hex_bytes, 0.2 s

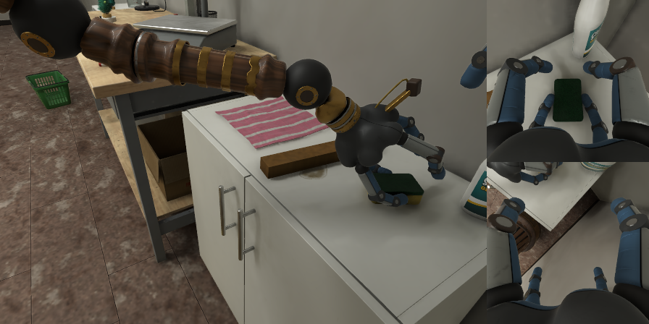R 327 119 254, 0 100 2, 48 2 -88, 195, tips 0 -110 179, 109 0 179, 0 109 179, -109 0 179. L 326 353 474, 78 62 -3, 41 -55 -73, 88, tips 0 53 179, 53 0 179, 0 -55 179, -55 0 179. Camera 414, 0 57 82, 100 0 0

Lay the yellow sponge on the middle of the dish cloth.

8008008008008008000008008008008008008008008008008008008008598367A18008008008E68008008008008008008008008008097EE804
